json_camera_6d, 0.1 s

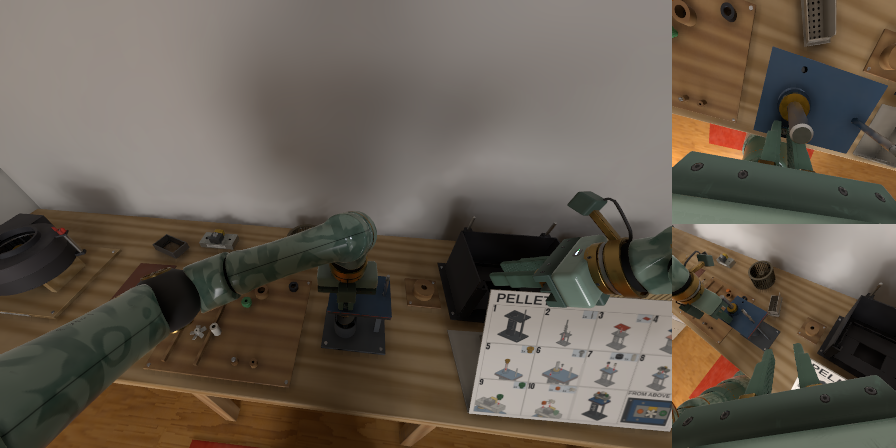R 283 82 428, -40 22 89, 79 -42 46, 27. L 21 173 558, 0 74 67, 100 3 -3, 10. Base. Camera 698, 0 -74 -67
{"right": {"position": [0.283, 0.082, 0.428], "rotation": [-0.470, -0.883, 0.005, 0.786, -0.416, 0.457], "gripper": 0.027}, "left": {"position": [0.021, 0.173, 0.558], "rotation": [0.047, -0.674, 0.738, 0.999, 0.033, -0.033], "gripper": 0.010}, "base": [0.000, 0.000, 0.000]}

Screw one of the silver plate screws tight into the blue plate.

{"right": {"position": [0.283, 0.082, 0.428], "rotation": [-0.470, -0.883, 0.005, 0.786, -0.416, 0.457], "gripper": 0.027}, "left": {"position": [0.021, 0.177, 0.560], "rotation": [0.540, -0.566, 0.623, 0.842, 0.372, -0.392], "gripper": 0.000}, "base": [0.000, 0.000, 0.000]}
